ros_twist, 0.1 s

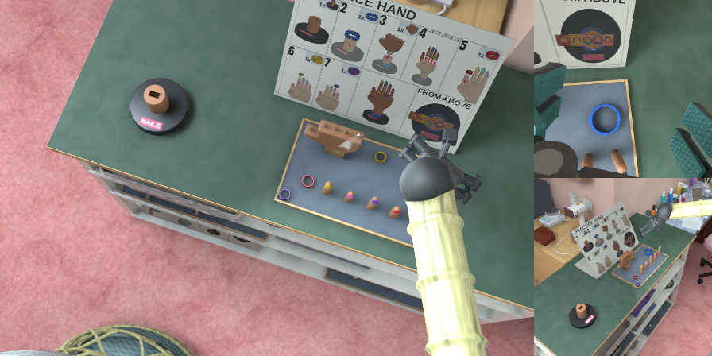R 866 -392 160, 52 -11 -85, -16 -99 3, 112. Camera 387 -281 1343, 23 14 -96, 51 -86 0

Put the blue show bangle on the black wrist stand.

twist: {linear: {x: -0.013, y: -0.007, z: -0.016}, angular: {x: 0.11, y: 0.08, z: -0.14}}
gripper: {position: 0.112}
